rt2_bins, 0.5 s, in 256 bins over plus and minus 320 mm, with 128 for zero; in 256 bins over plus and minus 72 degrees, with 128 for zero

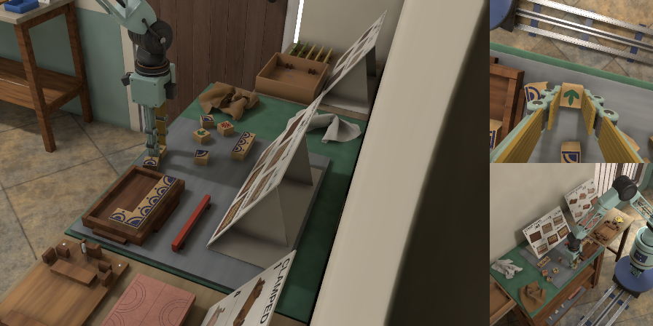R 712 -334 876, 0 0 -100, 99 11 0, 38. Base. Camera -201 -897 1645, 75 24 -61, 35 -93 7

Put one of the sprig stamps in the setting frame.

0 122 127 150 128 128 118 215 128 128 128
